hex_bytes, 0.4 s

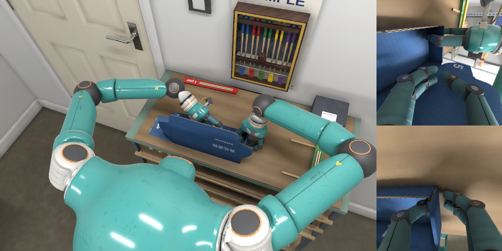R 131 977 551, -15 99 -1, 91 13 -40, 16, tips 0 -18 145, 12 15 146, -12 16 147. L 31 901 542, 64 51 -57, 47 -85 -23, 6, tips 0 12 145, 12 -11 147, -12 -11 146. Base. Camera 1855, -8 83 55, 100 9 0

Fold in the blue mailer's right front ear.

8008008008008008007BC8006F18028009B77EB80092A7FD84163F4C580A9C47D1F068008158018007EE8028007F27FD800800800
